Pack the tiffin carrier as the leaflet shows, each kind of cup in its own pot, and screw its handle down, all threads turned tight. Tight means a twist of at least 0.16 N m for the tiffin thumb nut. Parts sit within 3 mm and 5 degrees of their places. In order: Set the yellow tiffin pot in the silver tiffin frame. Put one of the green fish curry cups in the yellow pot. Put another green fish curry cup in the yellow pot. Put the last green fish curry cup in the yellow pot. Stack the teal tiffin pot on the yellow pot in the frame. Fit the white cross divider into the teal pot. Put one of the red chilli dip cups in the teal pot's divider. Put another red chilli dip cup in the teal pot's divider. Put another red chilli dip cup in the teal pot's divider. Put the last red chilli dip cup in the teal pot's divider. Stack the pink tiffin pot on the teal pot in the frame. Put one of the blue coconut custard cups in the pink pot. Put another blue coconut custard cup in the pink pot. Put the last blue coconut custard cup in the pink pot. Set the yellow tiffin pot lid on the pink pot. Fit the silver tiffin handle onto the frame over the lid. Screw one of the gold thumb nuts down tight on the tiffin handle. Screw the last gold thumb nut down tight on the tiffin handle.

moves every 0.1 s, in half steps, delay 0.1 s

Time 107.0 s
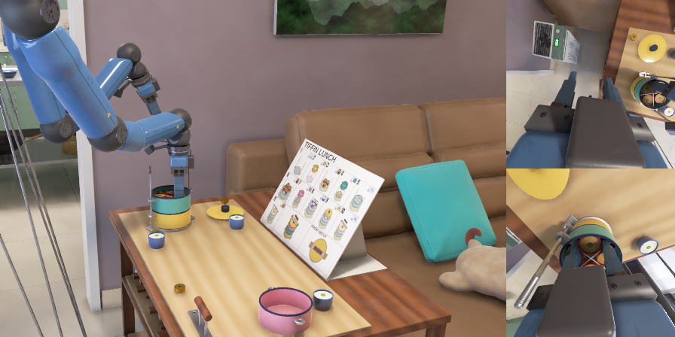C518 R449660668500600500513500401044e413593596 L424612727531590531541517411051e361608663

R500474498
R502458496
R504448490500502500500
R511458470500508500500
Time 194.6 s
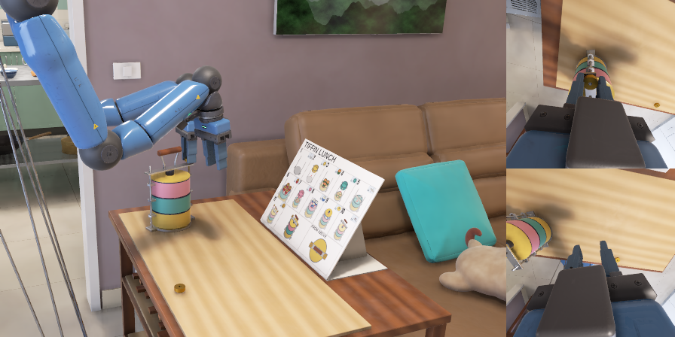C518 R480621619511599509568499426036e416596570 L455636680501600500522500402027e380595658

L500500500502558500505
L500500500502512500500
L498500500500460500500
L498498500498418500500
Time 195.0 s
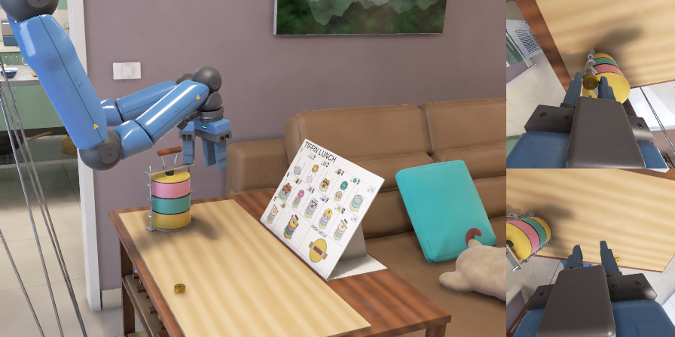C518 R480621619511599509568499426036e416596570 L455636680501600500503500400037e380596658

L500498500498402500500
L500500500500400500500
L500500500500398500500
L500500500500398500500
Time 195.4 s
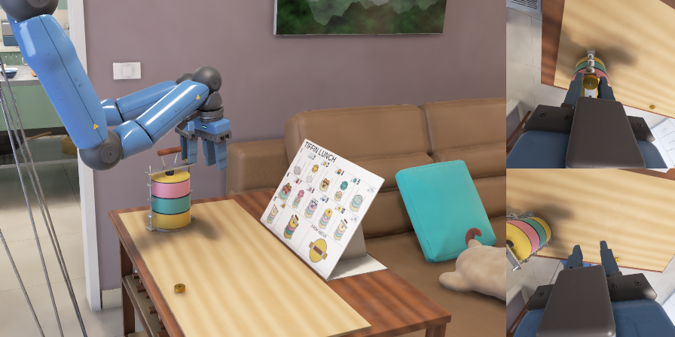C518 R480621619511599509568499426036e416596570 L455636680501600500576500435032e380596658

L500498500500398500500
L500498500500406500487
L500500500500444500500
L500500500500488500500
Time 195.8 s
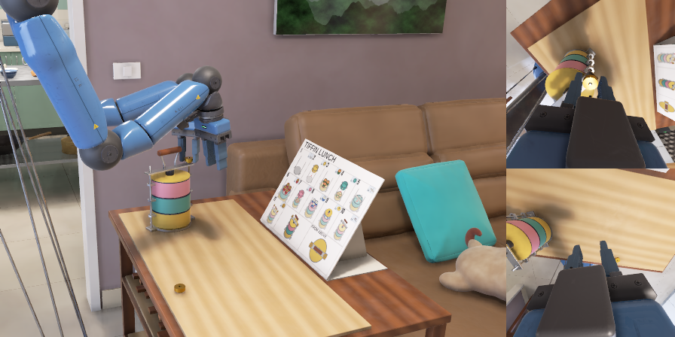C518 R480621619511599509568499426036e416596570 L455636680500600500599500490032e380595658

L500500500500540500500
L500498500500582500500
L500498500500598500500
L500498500500600500500
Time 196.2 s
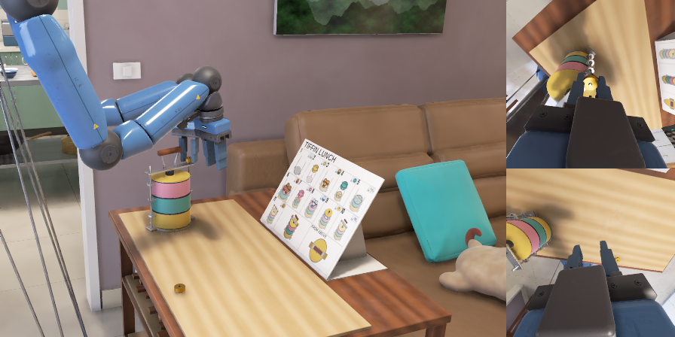C518 R480621619511599509568499426036e416596570 L455636680500600500589500454025e380595658

L498498500500602500500
L498498500500602500500
L498498500500602500500
L498498500500594500510
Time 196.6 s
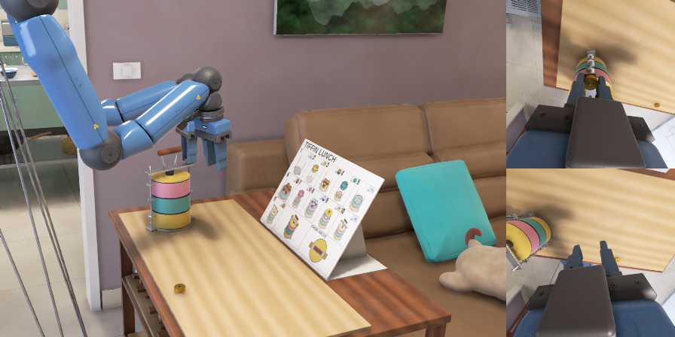C518 R480621619511599509568499426036e416596570 L455636680500600500532500405025e380595658

L498498500500558500507
L498498500500512500500
L498498500500460500500
L500500500500420500500
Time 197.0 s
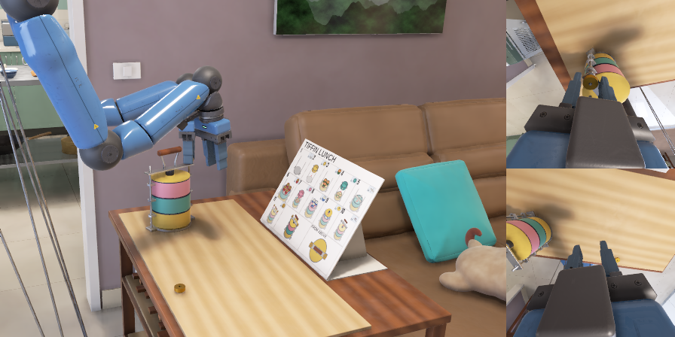C518 R480621619511599509568499426036e416596570 L455636680501600500503500400033e380595658

L500500498500402500500
L500500498500398500500
L500500500500398500500
L500500500500398500500
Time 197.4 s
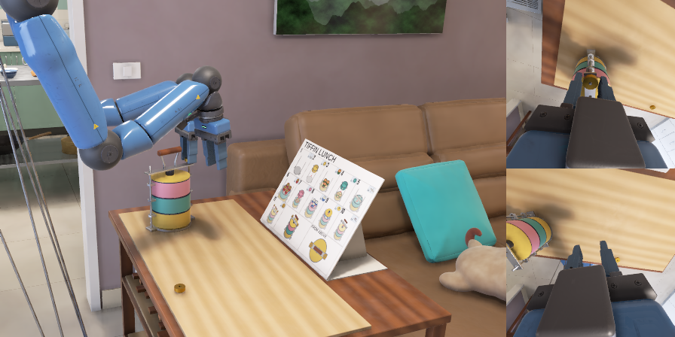C518 R480621619511599509568499426036e416596570 L455636680500600500576500435032e380595658

L500498500498400500500
L500498500498406500486
L500500500500442500500
L500500500500488500500
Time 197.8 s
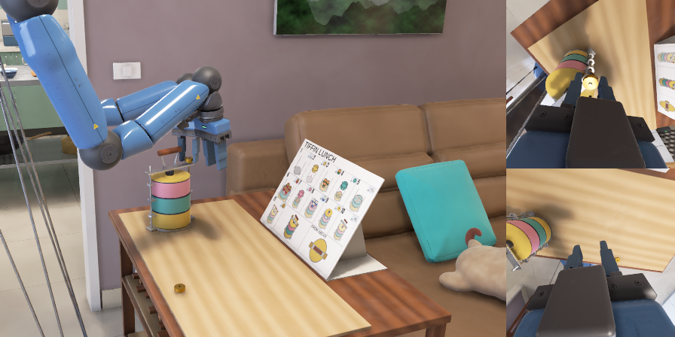C518 R480621619511599509568499426036e416596570 L455636680500600500600500492032e381595658

L500500500500540500500
L500498500500580500500
L500498500500598498500
L500498500500602500500
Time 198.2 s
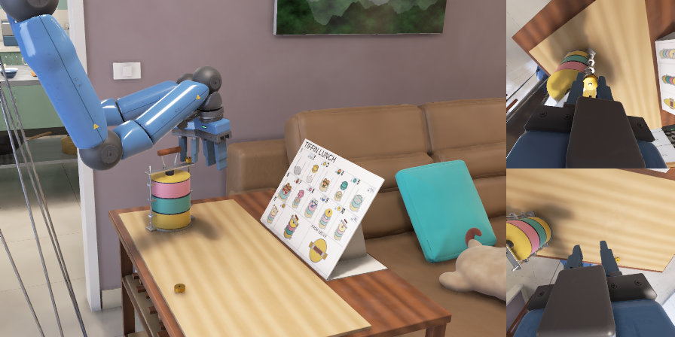C518 R480621619511599509568499426036e416596570 L455636680500600500589500454026e380595658

L498498500502602500500
L498498500502602500500
L498498500500602500500
L498498500500594500510
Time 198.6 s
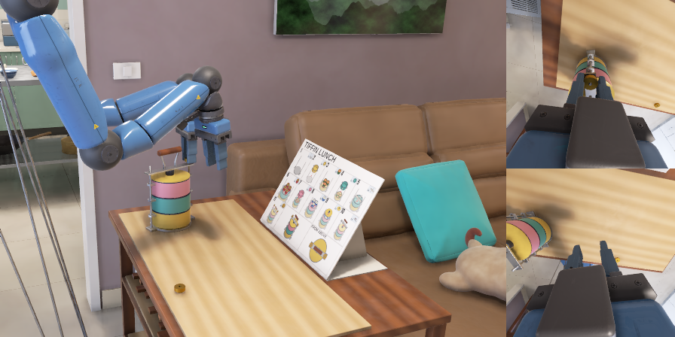C518 R480621619511599509568499426036e416596570 L455636680500600500531500405026e380595658

L498498500500558500506
L498498500500512500500
L498498500500460500500
L500498500500418500500
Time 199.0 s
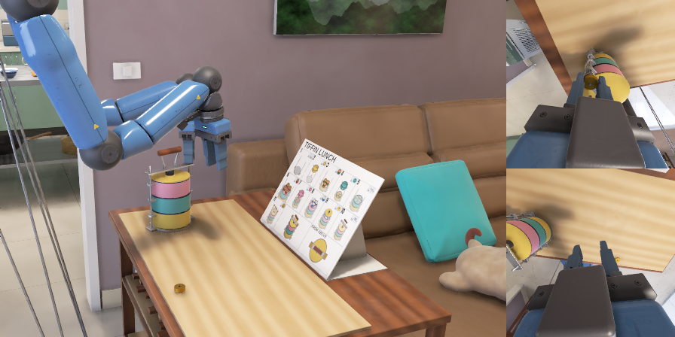C518 R480621619511599509568499426036e416596570 L455636680501600500510500401032e380596658

L500500500500402500500
L500500500500400500500
L500500498500400500500
L500500498500398500500
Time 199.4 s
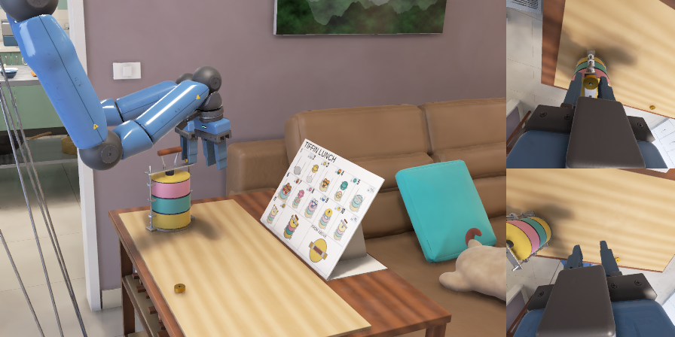C518 R480621619511599509568499426036e416596570 L455636680501600500569500428032e380595658

L500500500498398500500
L500500500498406500500
L498498500500442500500
L500498500500480500500
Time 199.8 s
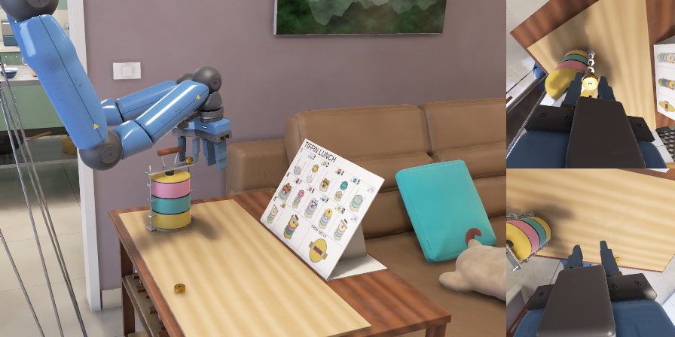C518 R480621619511599509568499426036e416596570 L455636680500600500599500490032e380595658

L500500500
hold
L500500500500500500487
L500498500500502500500
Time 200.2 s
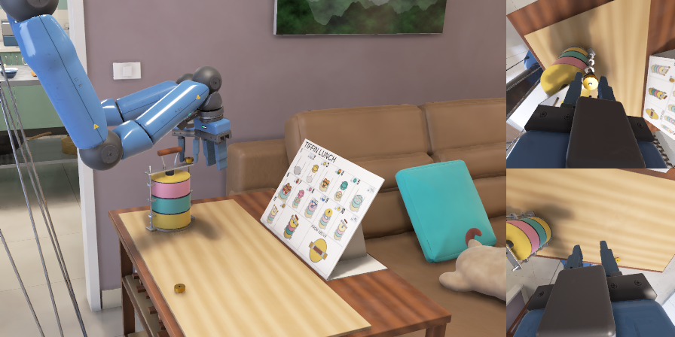C518 R480621619511599509568499426036e416596570 L455636680500600500600500494032e381595658

L500498500502510500500
L500500500502546500500
L500500500500582500500
L500500500500598500500
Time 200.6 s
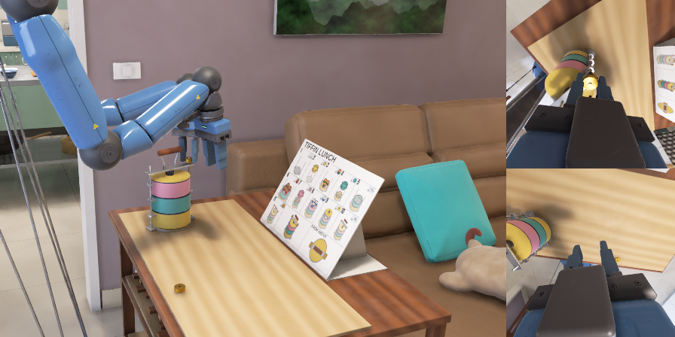C518 R480621619511599509568499426036e416596570 L455636680500600500592500461027e380595658

L500500500500600500500
L500500500500602500500
L500500500500602500500
L500500500500600500500
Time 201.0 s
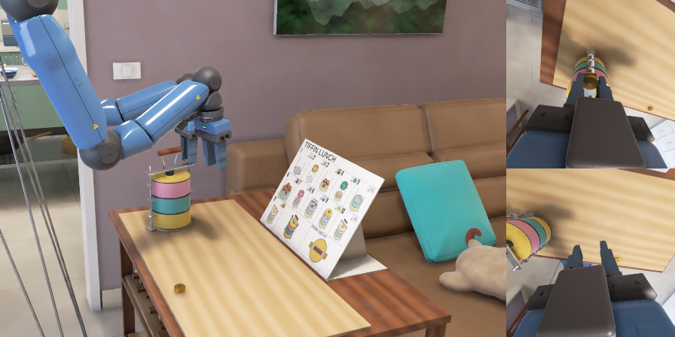C518 R480621619511599509568499426036e416596570 L455636680501600500530500405027e380595658

L500500500500594500510
L500500500500558500505
L500500500500512500500
L500500500500460500500
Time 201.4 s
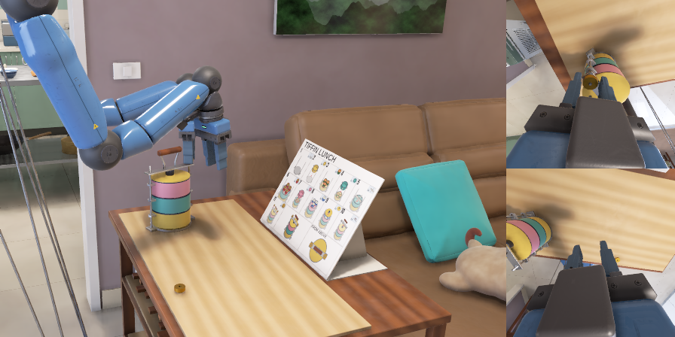C518 R480621619511599509568499426036e416596570 L455636680501600500498500400032e380595658

L498500500500420500500
L498498498500402500500
L500498498500398500500
L500500500500398500500
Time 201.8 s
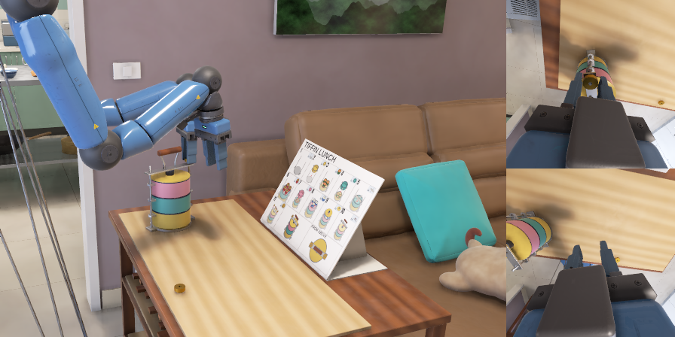C518 R480621619511599509568499426036e416596570 L455636680500600500561500421032e380595658

L500500500500398500500
L500500500500400500500
L500500500500406500487
L500498500500442500500
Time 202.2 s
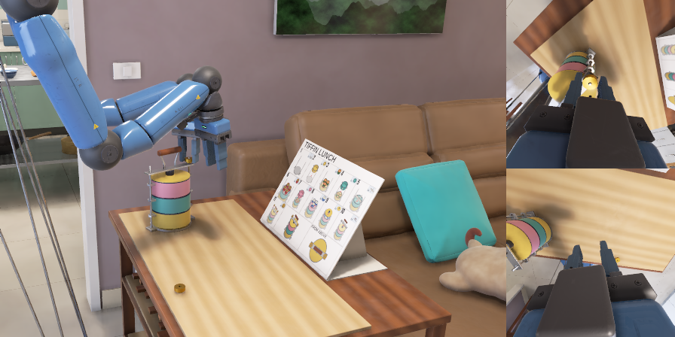C518 R480621619511599509568499426036e416596570 L455637680500600501599500483032e381595658

L500498500500488500500
L500500500500540500500
L500500500500582500500
L500500500500598500500
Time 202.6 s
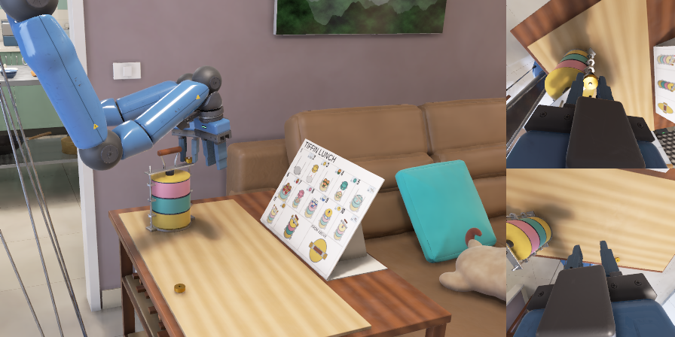C518 R480621619511599509568499426036e416596570 L455636680500600501588500453027e381595658

L500500500500602500500
L500500500500602500500
L500500500500600500500
L500500500500600500500
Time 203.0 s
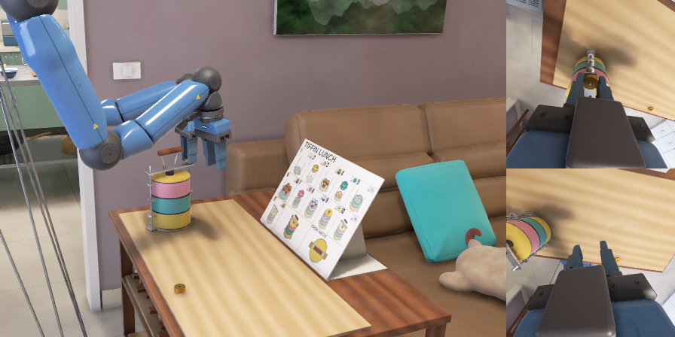C518 R480621619511599509568499426036e416596570 L455636680500600500540500408027e380595658

L500500500500594500510
L500500500500558500505
L500500500500514500500
L500500500500460500500
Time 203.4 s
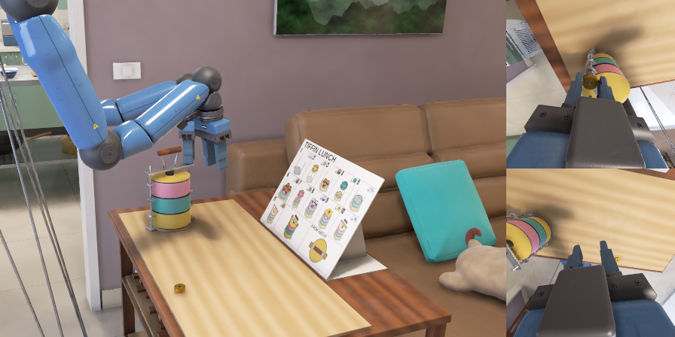C518 R480621619511599509568499426036e416596570 L455636680500600500497500400037e380595658

L500498500500418500500
L500498500500402500500
L500500500500400500500
L500500500500398500500
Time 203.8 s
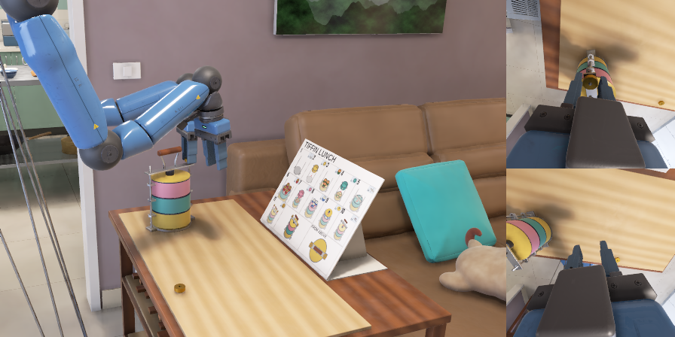C518 R480621619511599509568499426036e416596570 L455636680500600500561500421032e381595658

L500498500500398500500
L498498500500400500500
L500500500500406498487
L500500500500442498500
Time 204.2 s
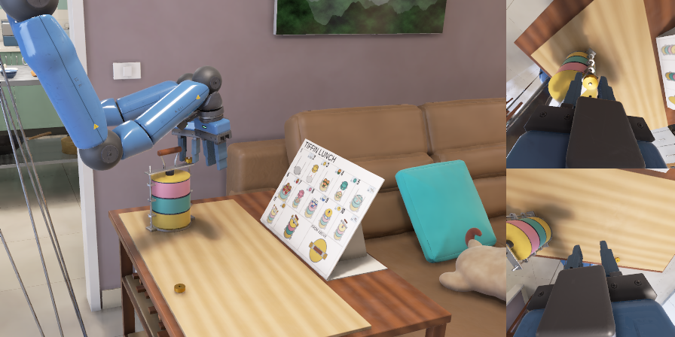C518 R480621619511599509568499426036e416596570 L455636680500600501599500483032e380595658

L498500498500488500500
L498500498500540500500
L500500498500580500500
L500500498500598502500
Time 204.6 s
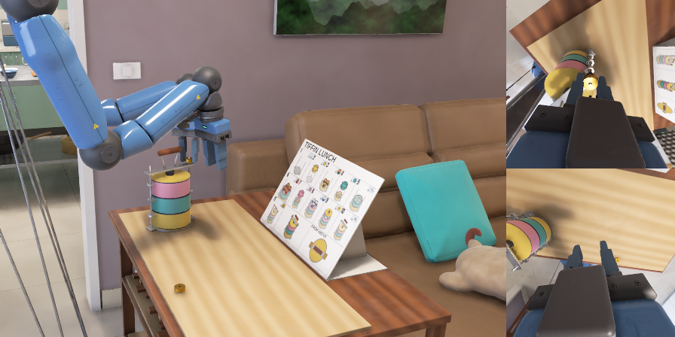C518 R480621620511599509568499426036e416596570 L455636680501600501592500462027e380595658

L498500498500602502500
L498500500500602500500
L498500500500602500500
L498500500500602500500
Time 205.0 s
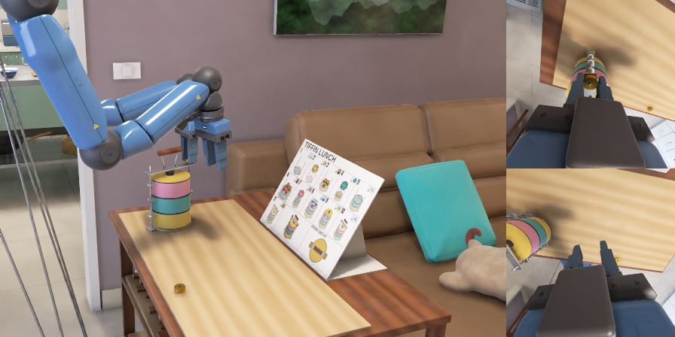C518 R480621619511599509568499426036e416596570 L455636680501600500530500405027e380595658

L498498500500594500510
L498498500500558502505
L498498500500512500500
L500498500500460500500
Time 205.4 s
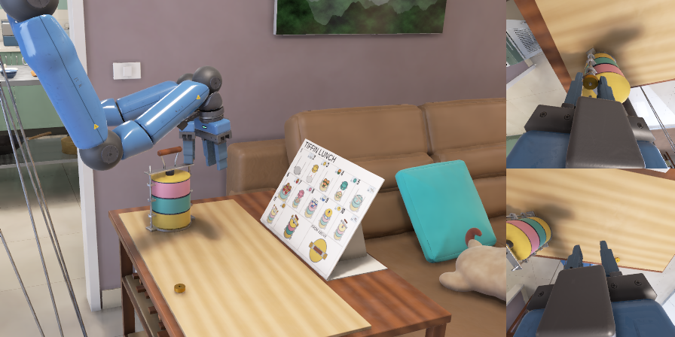C518 R480621619511599509568499426036e416596570 L455636680500600500502500400037e380595658

L500500500500418500500
L500500498500402500500
L500500498500400500500
L500498500500398500500
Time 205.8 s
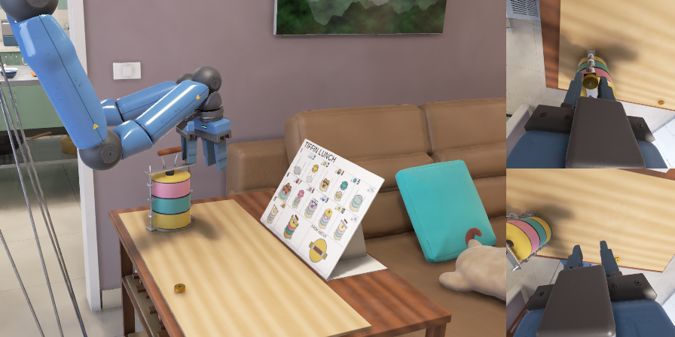C518 R480621619511599509568499426036e416596570 L455636680500600500561500420032e380595658

L500498500500398500500
L500500500500398500500
L500500500500406500500
L500498500500442498500
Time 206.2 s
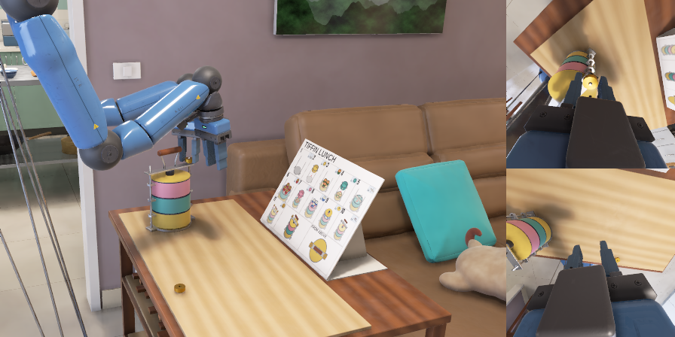C518 R480621619511599509568499426036e416596570 L455636680500600500599500484032e381595658

hold
L498500500500498500500
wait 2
L500500500500500500500
L500500500500500500487
hold
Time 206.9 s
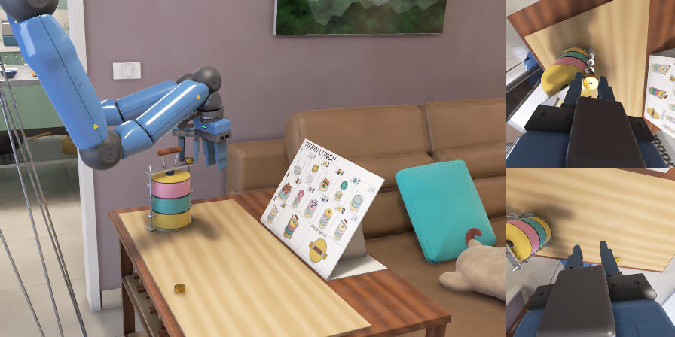C518 R480621619511599509568499426036e416596570 L455636680500600500600500492032e380595658

L500500500500524500500
L500500500500566502500
L500498500500592502500
L500498500500600500500
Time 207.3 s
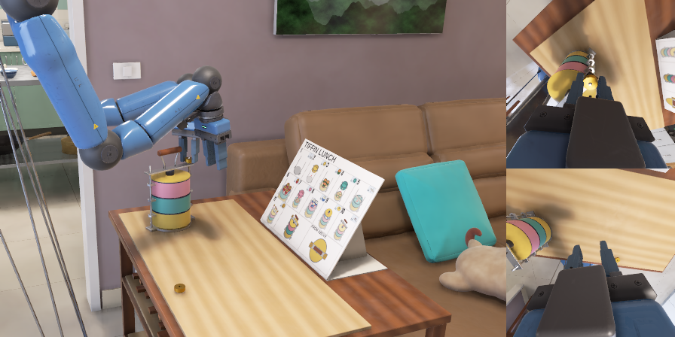C518 R480621619511599509568499426036e416596570 L455637680500600500588500452027e381595658

L500498500500600500500
L500498500500600500500
L498498500500602500500
L498498500500602500500
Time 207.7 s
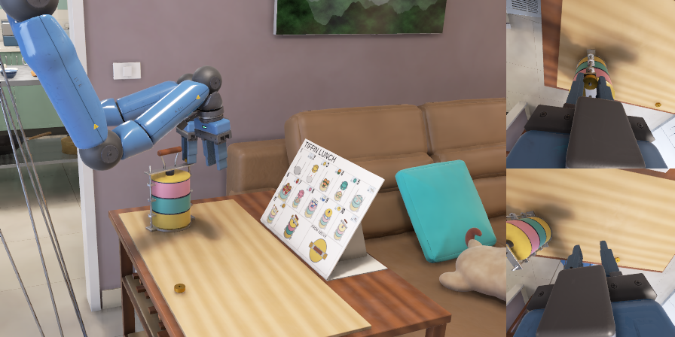C518 R480621619511599509568499426036e416596570 L455637680500600500521500402027e381595658

L498498500500578500510
L498498500500536500505
L498498500500486500500
L500498500500436500500
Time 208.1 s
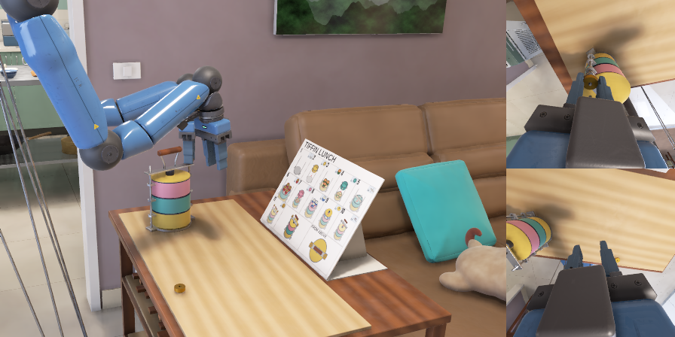C518 R480621619511599509568499426036e416596570 L455636680500600500502500400037e380595658

L500500500500408500500
L500500500500400500500
L500500500500398500500
L500500500500398500500
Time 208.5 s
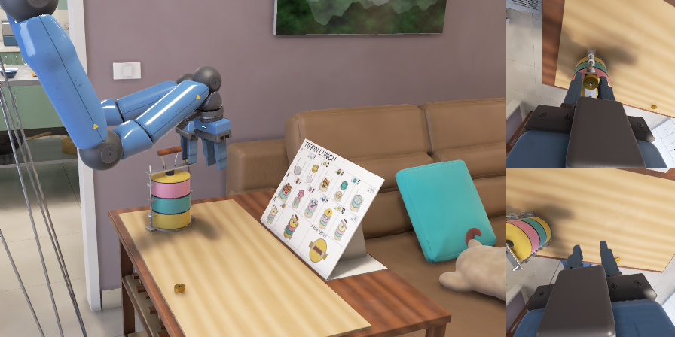C518 R480621619511599509568499426036e416596570 L455636680500600500568500427032e381595658

L500500500500400500500
L500498500500400500500
L498498500500422500487
L500498500500462500500
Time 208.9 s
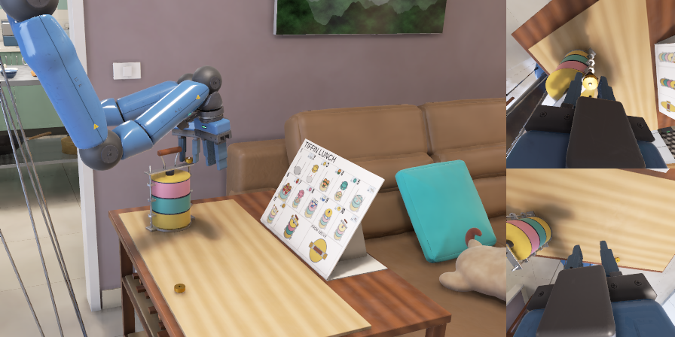C518 R480621619511599509568499426036e416596570 L455636680499600500599501488032e381595658

L500500498500514500500
L500500498500564500500
L500500498500594500500
L500500500500600500500
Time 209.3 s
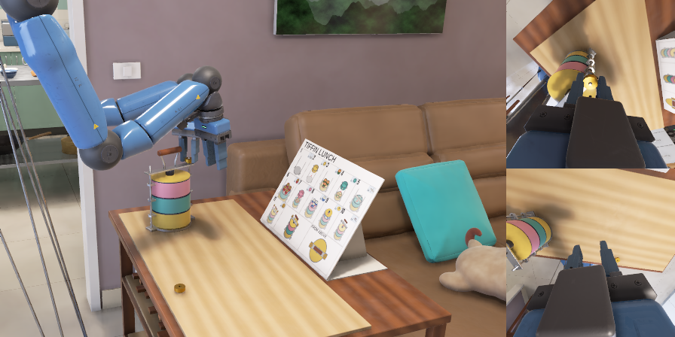C518 R480621619511599509568499426036e416596570 L455636680500600500588501452025e381595658

L500500500500602500500
L500500500498602500500
L500500500498602500500
L500500500500600500500
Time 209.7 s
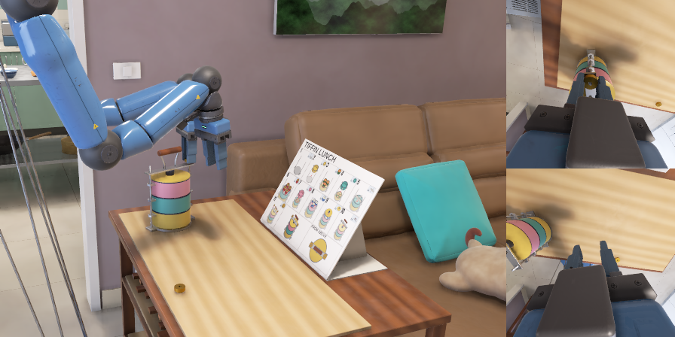C518 R480621619511599509568499426036e416596570 L455636680500600500530500405025e381595658

L500500500500578500510
L500500500500536500507
L500500500500486500500
L500500500500436500500
